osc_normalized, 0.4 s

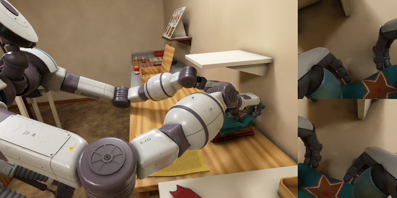R 1064 -44 86, 32 30 -90, 92 12 37, 41, tips 21 27 153, 30 88 154, 6 88 154. L 1048 70 87, 39 -21 -89, -92 -12 -38, 40, tips 21 -28 153, 30 -89 154, 5 -89 154. Base. Camera 609 -686 493, 5 92 -40, 99 -9 -7

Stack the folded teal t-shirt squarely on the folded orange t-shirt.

[-0.001, 0.001, 0.052, 0.009, -0.059, 0.000, 0.30, 0.000, 0.000, 0.000, 0.000, 0.000, 0.000, 0.000, 0.000, 0.000, 0.001, 0.000, 0.050, 0.010, -0.052, 0.000, 0.31, 0.000, 0.000, 0.000, 0.000, 0.000, 0.000, 0.000, 0.000, 0.000, 0.000, 0.000, 0.000]
